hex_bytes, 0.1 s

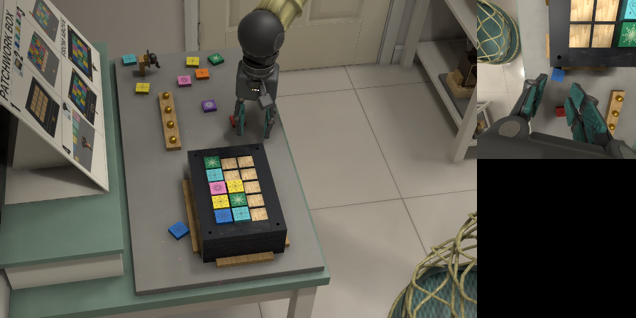R 67 1007 1028, 0 100 0, -99 0 11, 44. Camera 1916, 3 74 68, 100 -3 0

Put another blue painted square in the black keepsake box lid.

8058098A68008008009C1
